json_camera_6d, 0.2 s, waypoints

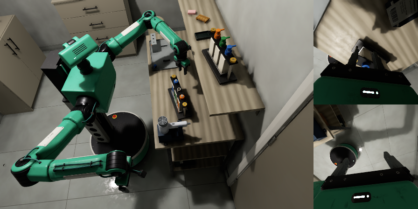R -126 331 907, 10 56 83, -11 83 -54, 110. L 184 -236 1406, 16 57 80, 61 58 -54, 43. Base. Camera 1250, -10 -56 -82
{"right": {"position": [-0.126, 0.331, 0.907], "rotation": [0.989, 0.039, -0.146, -0.113, 0.831, -0.545], "gripper": 0.110}, "left": {"position": [0.184, -0.236, 1.406], "rotation": [0.773, -0.580, 0.257, 0.613, 0.581, -0.535], "gripper": 0.043}, "base": [0.000, 0.000, 0.000]}

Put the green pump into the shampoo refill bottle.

{"right": {"position": [-0.127, 0.330, 0.907], "rotation": [0.988, 0.038, -0.147, -0.113, 0.830, -0.546], "gripper": 0.110}, "left": {"position": [0.187, -0.271, 1.453], "rotation": [0.520, -0.749, 0.410, 0.829, 0.326, -0.454], "gripper": 0.043}, "base": [0.000, 0.000, 0.000]}
